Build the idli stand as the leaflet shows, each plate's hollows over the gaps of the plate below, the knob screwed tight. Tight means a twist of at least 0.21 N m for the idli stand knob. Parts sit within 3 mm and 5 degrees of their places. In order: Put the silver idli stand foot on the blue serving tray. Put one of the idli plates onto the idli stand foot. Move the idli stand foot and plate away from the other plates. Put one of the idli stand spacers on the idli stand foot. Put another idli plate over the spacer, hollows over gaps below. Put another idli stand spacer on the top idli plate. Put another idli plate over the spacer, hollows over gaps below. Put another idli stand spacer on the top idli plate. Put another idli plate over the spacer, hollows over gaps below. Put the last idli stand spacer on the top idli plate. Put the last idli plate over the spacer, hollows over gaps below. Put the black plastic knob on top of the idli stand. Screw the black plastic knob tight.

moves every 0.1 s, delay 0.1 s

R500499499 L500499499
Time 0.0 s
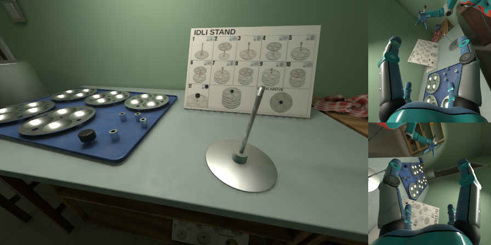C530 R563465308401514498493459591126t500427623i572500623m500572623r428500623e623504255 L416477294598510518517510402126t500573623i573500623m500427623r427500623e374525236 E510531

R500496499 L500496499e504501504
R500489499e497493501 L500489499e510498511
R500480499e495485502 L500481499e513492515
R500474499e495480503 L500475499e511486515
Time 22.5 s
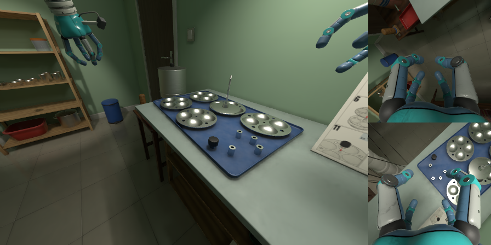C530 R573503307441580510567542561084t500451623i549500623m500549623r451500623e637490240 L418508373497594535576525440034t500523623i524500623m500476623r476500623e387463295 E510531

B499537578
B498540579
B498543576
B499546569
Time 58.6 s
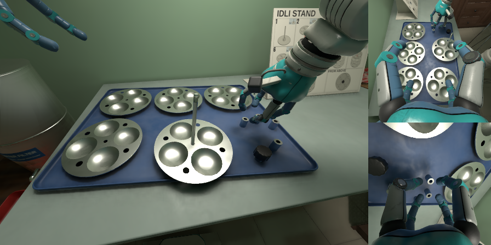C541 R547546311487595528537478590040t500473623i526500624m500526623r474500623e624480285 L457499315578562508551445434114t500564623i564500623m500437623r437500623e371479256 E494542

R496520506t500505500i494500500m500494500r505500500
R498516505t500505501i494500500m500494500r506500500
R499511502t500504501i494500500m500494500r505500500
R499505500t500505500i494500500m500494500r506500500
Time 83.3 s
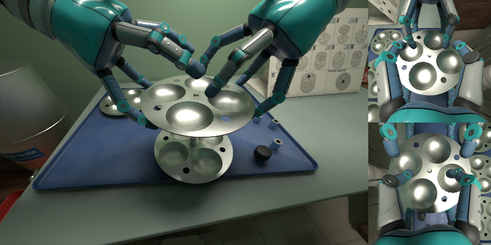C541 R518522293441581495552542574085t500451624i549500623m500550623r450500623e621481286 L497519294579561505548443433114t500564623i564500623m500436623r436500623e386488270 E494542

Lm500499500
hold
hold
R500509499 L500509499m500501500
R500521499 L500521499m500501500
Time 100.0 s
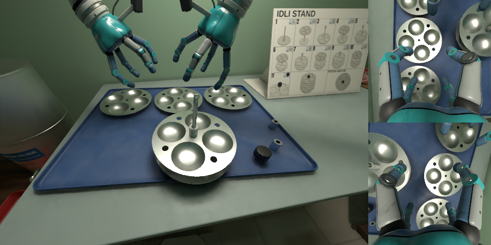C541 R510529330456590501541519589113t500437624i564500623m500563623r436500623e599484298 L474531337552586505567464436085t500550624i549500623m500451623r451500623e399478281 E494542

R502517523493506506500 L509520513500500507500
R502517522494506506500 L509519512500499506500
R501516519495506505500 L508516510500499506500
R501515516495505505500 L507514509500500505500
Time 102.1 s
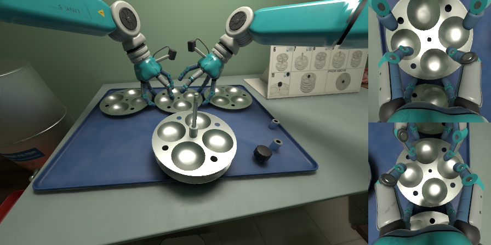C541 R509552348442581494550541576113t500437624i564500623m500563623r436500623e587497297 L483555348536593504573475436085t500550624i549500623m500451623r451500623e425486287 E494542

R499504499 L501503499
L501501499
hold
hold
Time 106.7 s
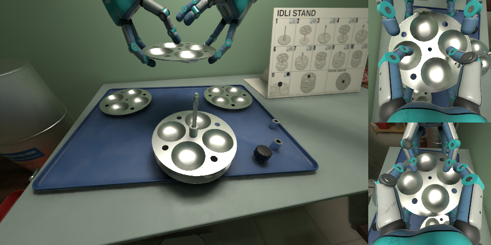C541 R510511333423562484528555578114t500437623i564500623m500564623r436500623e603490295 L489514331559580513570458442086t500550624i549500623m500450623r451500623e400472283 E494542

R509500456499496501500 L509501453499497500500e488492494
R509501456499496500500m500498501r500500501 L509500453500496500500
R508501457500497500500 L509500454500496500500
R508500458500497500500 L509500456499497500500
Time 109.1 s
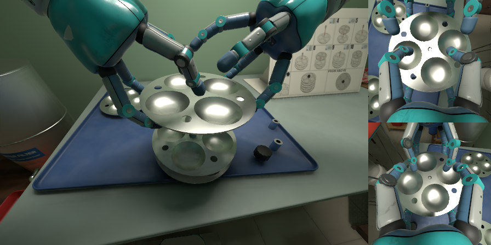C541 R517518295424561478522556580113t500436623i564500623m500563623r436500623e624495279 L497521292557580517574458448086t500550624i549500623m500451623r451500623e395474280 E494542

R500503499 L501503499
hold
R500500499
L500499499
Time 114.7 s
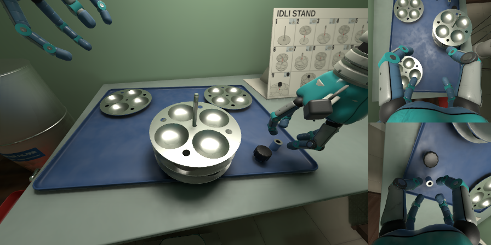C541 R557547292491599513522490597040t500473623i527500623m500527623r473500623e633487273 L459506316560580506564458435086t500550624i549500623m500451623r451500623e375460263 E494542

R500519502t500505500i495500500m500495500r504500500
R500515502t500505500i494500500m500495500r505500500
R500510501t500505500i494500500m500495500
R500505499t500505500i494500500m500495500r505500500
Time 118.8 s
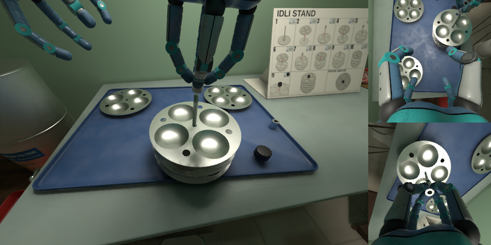C541 R507516292490599511507489599011t500488623i511500623m500513623r486500622e582473304 L459506316560580506564458435086t500550624i549500623m500451623r451500623e375460263 E494542

R500502499
R500502499
R500501499
R500501499
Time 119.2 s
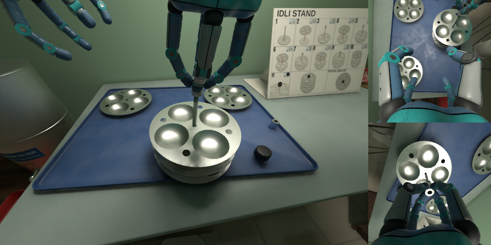C541 R507518292490599511507489599011t500488623i511500623m500513623r486500622e582474304 L459506316560580506564458435086t500550624i549500623m500451623r451500623e375460263 E494542

R500501499m500483490r514500493
hold
hold
hold
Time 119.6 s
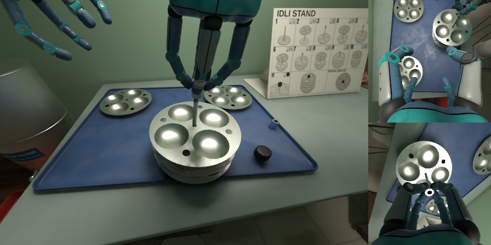C541 R507519292490599511507489599011t500488623i511500623m500513623r486500622e582475304 L459506316560580506564458436086t500550624i549500623m500451623r451500623e375460263 E494542

R500506499t500509495i486500492m500485492r512500494
R501514499t500508496i488500494m500487493r510500495
R501520499t500507496i489499494m500488493
R500522500501500500500i490499494m500489494r508499496
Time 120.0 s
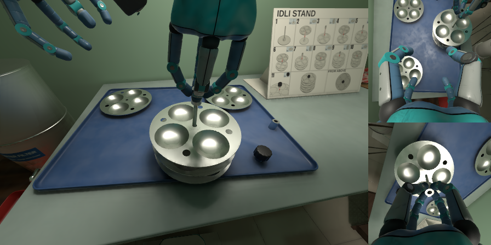C541 R507523292490599511507489599012t500487623i511500623m500513623r486500622e582477304 L459506316560580506564458435086t500550624i549500623m500451623r451500623e375460263 E494542

R501523499t500507497i490499495
R501521499t500506497i491499495m500490495r507499497
R501517499i491499496r507499497
R500512499i491499496r507499497
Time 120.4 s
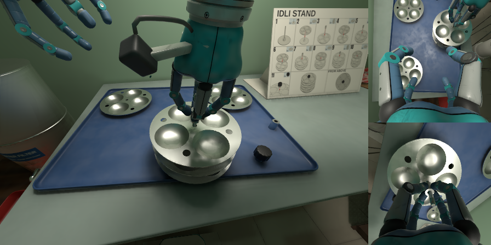C541 R507533292490599512507489599012t500487623i512500623m500513623r486500623e583483302 L459506316560580506564458436086t500550624i549500623m500451623r451500623e375460263 E494542

R500505500i491499496r507499497
Ri491499495r507499497
Rm500491495r507499497
Rr507499497
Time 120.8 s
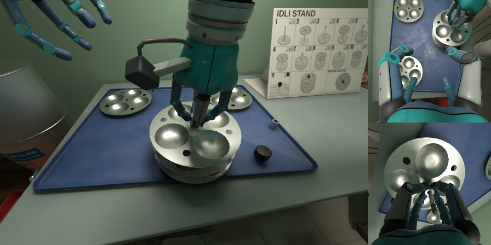C541 R507535292490599512507489599012t500487623i512500623m500513623r486500623e583485302 L459506316560580507564458435086t500550624i549500623m500451623r451500623e375460263 E494542

R501500499t500504498i494499497m500493497r505499498
Rt500501499i498500499m500497499r502500499
Rt500499500i501500500m500501500r499500500
Rt500498500i502500500m500502500r498500500
R500499499t500497500i503500500m500503500r496500500
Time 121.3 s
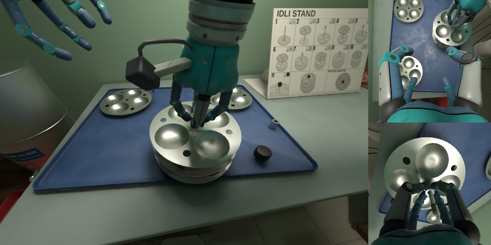C541 R507535292490599512507489599014t500486623i513500623m500514623r485500623e583485302 L459506316560580506564458435086t500550624i549500623m500451623r451500623e375460263 E494542

Rt500496500i504500500m500504500r495500500
Rt500494500i507500500m500506500r495500500
hold
Rt500497500
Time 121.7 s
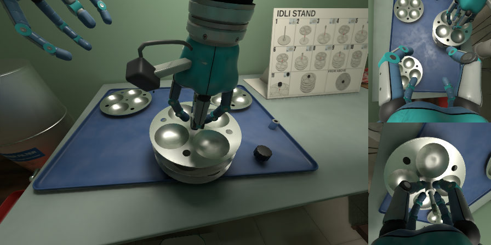C541 R507535292490599512508489599023t500482623i517500623m500518623r481500623e583485302 L459506316560580506564458435086t500550624i549500623m500451623r451500623e375460263 E494542

hold
R500497499
R500491499
R500483499
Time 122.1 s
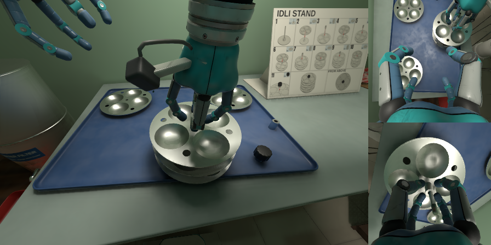C541 R507535292490599512507489599029t500479623i521500623m500521623r479500623e583485302 L459506316560580506564458435086t500550624i549500623m500451623r451500623e375460263 E494542

R500471499
R500461499
R500459499
R500465499
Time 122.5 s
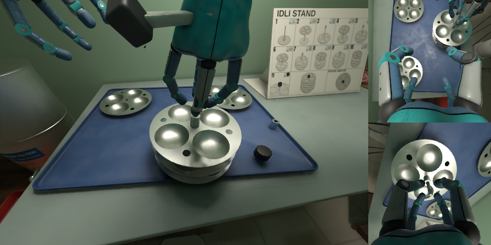C541 R507524292490599512507489599029t500479623i522500623m500521623r479500623e583479303 L459506316560580506564458435086t500550624i549500623m500451623r451500623e375460263 E494542

R500479499
R500492499
hold
hold
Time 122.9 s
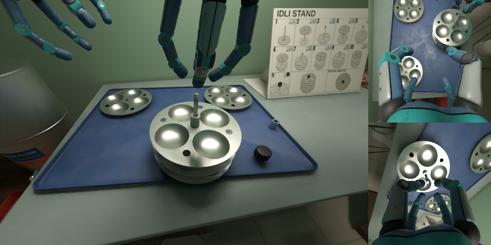C541 R508515292490599512507489599029t500479623i522500623m500521623r479500623e582473304 L459506316560580506564458435086t500550624i549500623m500451623r451500623e375460263 E494542

R509496506497503505500t500495501i504500500m500504500r495500501 L498499506499498501500
R519493514494506510500t500487501i513500500m500513500r487500501 L495501514499496502500
R526492518492508513500t500480500i520500500m500521500r479500500 L495505520499494504500
R527491519491509514500t500477500i524500500m500524500r476500500 L494512523499492505500
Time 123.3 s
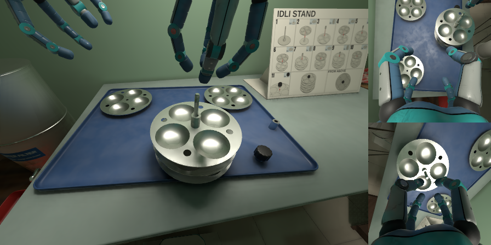C541 R511513295484598508513494599039t500473624i526500623m500526623r474500623e590475303 L458506319558581507566458438086t500550624i549500623m500451623r451500623e376460264 E494542

R527490519491509514500t500484499 L493521521498490505500e509503510
R527490520491509514500 L493528519498489505500e510504510
R527489520491509515500 L495532516499489506500
R527489520491509515500 L495534515499489506500
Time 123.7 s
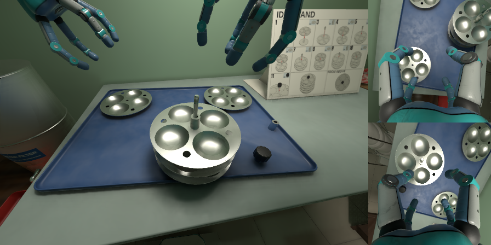C541 R522510304464593499525511596083t500451623i548500624m500548624r452500624e611479294 L455516328551585512577461449086t500550624i549500623m500451623r451500623e380462269 E494542

R526488519491509514500 L495533516499489505500
R527490519491509514500 L495534517498489505500
R527491520492509514500 L495532517498490505500
R527492520492509514500 L495529517499491505500
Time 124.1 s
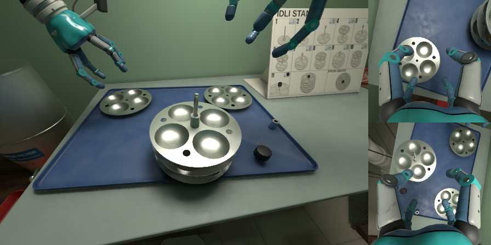C541 R534505312444582493534531589085t500450623i549500623m500549623r451500623e624482284 L453531336541589517587467464086t500550624i549500623m500451623r451500623e385467273 E494542

R527494519491509514500 L495523515499492504500
R526496518491508514500 L495518513499493504500
R522497515493507512500 L497513510500495503500
R516498511495505508500 L498508506500497502500
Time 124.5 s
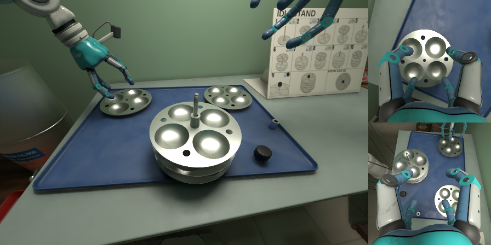C541 R545503321427568491536550579085t500450623i549500623m500549623r451500623e631486275 L450542343533592520593472475086t500550624i549500623m500451623r451500623e391471277 E494542

R508499505498503504500 L499503502
hold
R500499499
hold
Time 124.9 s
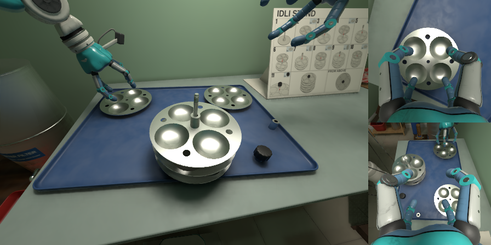C541 R549502325421561492536556575085t500450623i549500623m500549623r451500623e633488273 L450545345531593520594473478086t500550624i549500623m500451623r451500623e393473278 E494542

hold
L500507500501499500500
L500515501
L500517501500499500500
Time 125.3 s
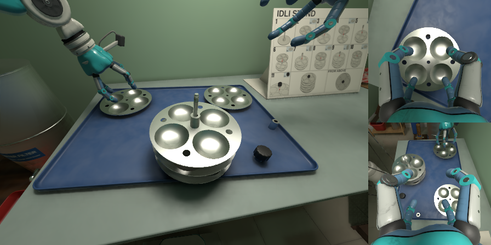C541 R549502325422561492536556575085t500450623i549500623m500549623r451500623e633488273 L450547345531593521594474479086t500550624i549500623m500451623r451500623e393473278 E494542

L500513501
L501510500
L500508499
L500506499
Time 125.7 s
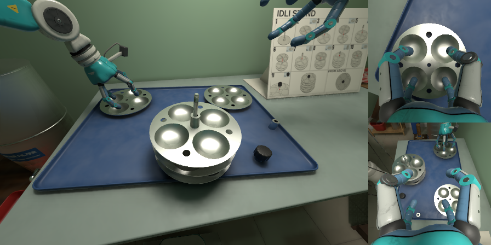C541 R549502325422562492536556575085t500450623i549500623m500549623r451500623e633488273 L450553345531593521594474479086t500550624i549500623m500451623r451500623e394478279 E494542

L501505499
L504503498
L508501495
L515501493
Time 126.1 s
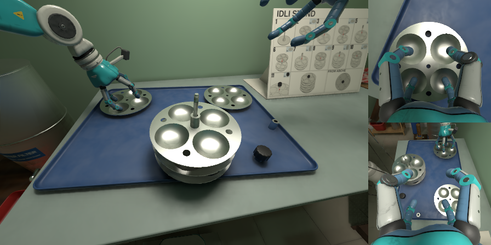C541 R549502325422562492536556575085t500450623i549500623m500549623r451500623e633488273 L450555345531593521594474479086t500550624i549500623m500451623r451500623e395479279 E494542

L521501491501501499500r499500500
L528501488
L533501487500502500500r498500500
L536501488e519498510
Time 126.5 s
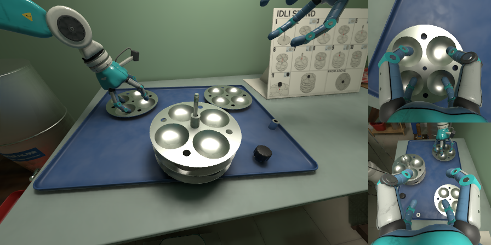C541 R549502325422562492536556575085t500450623i549500623m500549623r451500623e633488273 L460555342531593522594474478086t500550624i549500623m500450623r452500623e398478280 E494542

L536501490500502500500r497500500
L537501494500503499500
L536501499m500501501r497500501
L533501503500502499500r497500501
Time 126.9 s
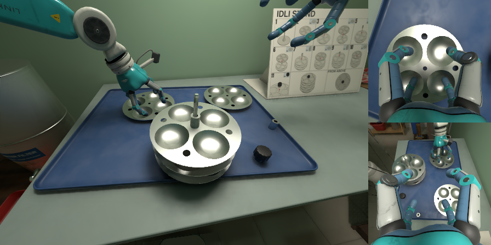C541 R549502325422562492536556575085t500450623i549500623m500549623r451500623e633488273 L475555339532593520593474475086t500550624i549500623m500451623r452500623e406478285 E494542

L528501505m500501501r497500501
L521501506500501500500
L514501505
L508501502
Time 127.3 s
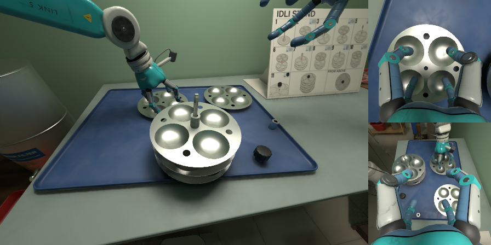C541 R549502325422562492536556575085t500450623i549500623m500549623r451500623e633488273 L486555341532593519593474473085t500550624i549500623m500452624r450500623e417480288 E494542

L503501500m500499500
hold
hold
R490499503500500499500 L501494500t500509499i509500500m500489499r489500499
R480501506500500498500 L500486500501500499500t500514500i515500500m500480499r481500499
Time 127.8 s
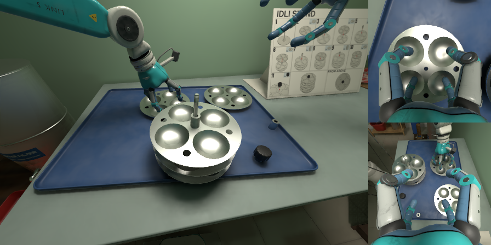C541 R549502325422562492536556575085t500450623i549500623m500549623r451500623e633488273 L487555342532593519593474473085t500550624i549500623m500452624r450500623e419480288 E494542

R471507509500500496500 L497481500502502498500m500485499
R466514510500500495500 L494481498502503496500t500506500m500494500r494500500
R466523510501500495500 L491486498502506493500r501500500
R468531510501500495500 L487491498503508490500m500501500r503500501
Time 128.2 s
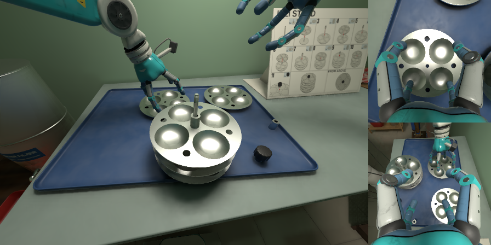C541 R537506328425565492539554575085t500450623i549500623m500549623r451500623e625489281 L486549342535591520591471470115t500563624i563500623m500435623r433500623e414477287 E494542

R470535510501500494500 L486493497503509489500r502500500
R471536509501500494500 L486493497503509489500
R472537509501501495500 L487492498503509489500r501500500
R471535509501501495500 L487492497503509489500
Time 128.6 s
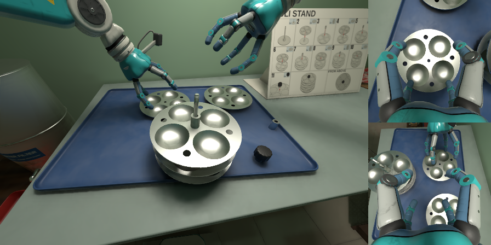C541 R524522333431572492543550575085t500450623i549500623m500549623r451500623e613494288 L481546341551584518581460457114t500564623i563500623m500436623r436500623e404481283 E494542

R470535509501500494500e469507513 L486493497504509489500
R470533509501500495500 L486494498504509489500
R472529509501500495500 L486495498504509489500
R477522507501501496500 L487496498504509489500
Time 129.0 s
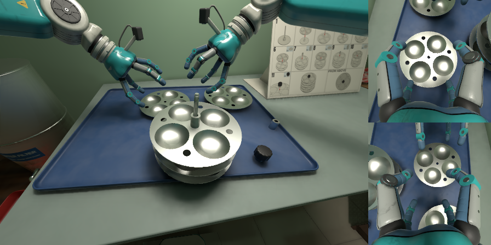C541 R511537337436577493547546576085t500450623i549500623m500549623r451500623e600498293 L475543340566573515567450445114t500564623i563500623m500436623r436500623e396487277 E494542

R483516505501501497500 L487497498503509490500
R488510503 L489498498502507492500
R494504501500500499500 L494499498502504495500
R499500500
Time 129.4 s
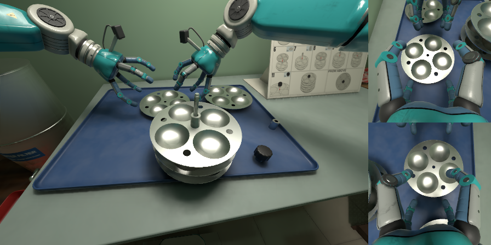C541 R503545340440579494549543576085t500450623i549500623m500549623r451500623e590500295 L470541340578562509552444435114t500564623i563500623m500436623r436500623e394494273 E494542

hold
hold
hold
R500500502 L500500501499501501500
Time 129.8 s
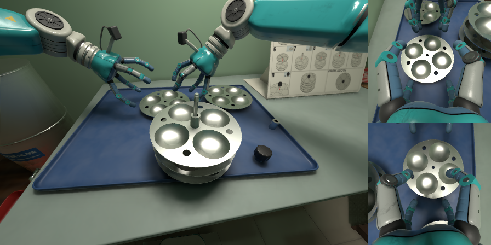C541 R502546340440580493549543576085t500450623i549500623m500549623r451500623e589500296 L469542339579561509550444434114t500564623i563500623m500436623r436500623e393495272 E494542

R499501504501500500500 L500502503
R499501505 L501503504
R499501504 L501503503
R499504501 L500505501
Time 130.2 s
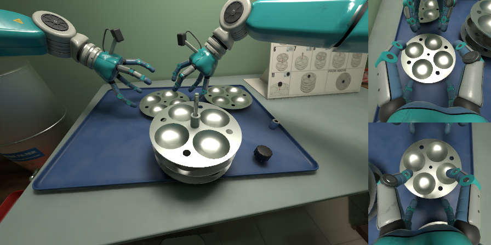C541 R502547342440580494549543576085t500450623i549500623m500549623r451500623e587500296 L469543341579561507550444434114t500564623i563500623m500436623r436500623e395496274 E494542

R500509499 L500509500500500501500
R500512499 L500511499
R500511499 L501511499
R499509499 L501509499
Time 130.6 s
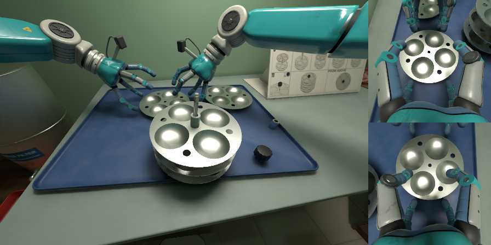C541 R502551342440580494549543576085t500450623i549500623m500549623r451500623e586502295 L469548341578562507550444434114t500564623i563500623m500436623r436500623e397497274 E494542

R500507499 L501507499
R500505499 L500505499
R500504499 L500503500
L500502500
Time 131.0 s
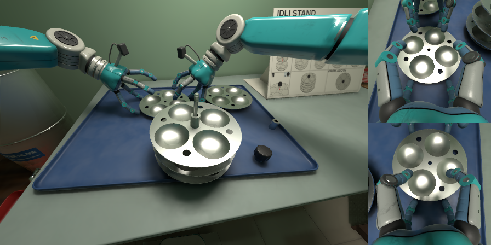C541 R502555342440580494549542576085t500450623i549500623m500549623r451500623e585503295 L469551341578562507550444434114t500564623i563500623m500437623r436500623e399499274 E494542

hold
L500502499m500499500
hold
Lr499500500
Rr499500500 Lm500498500
hold
R498501499m500500499 L502501499
R496500499 L504500500
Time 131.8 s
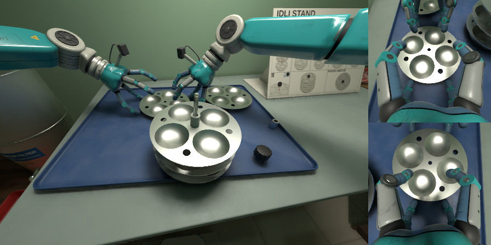C541 R502555342440580494549542576085t500451623i549500623m500549623r451500623e585503295 L469551341578562507551444434113t500563623i563500623m500437623r437500623e399499274 E494542

R495500499 L505500500r498500500
R496500499m500501500 L505500500
R495500499r498500500 L506501499
R494500499m500500501 L507501499
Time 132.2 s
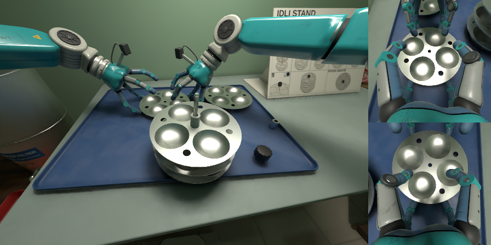C541 R500555342440580494549542576085t500451623i549500623m500549623r451500623e583503295 L471551342578563507551444434114t500563623i563500623m500436623r436500623e400499275 E494542

R493500499 L507501499
R493500498 L506501499
R493500498500500502500r499500501 L507501499500500498500
R494500498500500503500 L507501499501500497500
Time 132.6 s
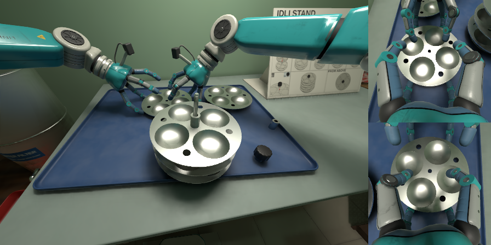C541 R498555342440580494549542576085t500451623i549500623m500549623r450500623e581503295 L473551342578563507551445434115t500563623i563500623m500436623r436500623e401499275 E494542

R495500499500500505500 L506500499501500495500
R496500499500500506500 L505500499501500493500r501500500
R496500499500500507500m500499500 L505500499501500492500
R496500498499500508500 L504500499501500492500
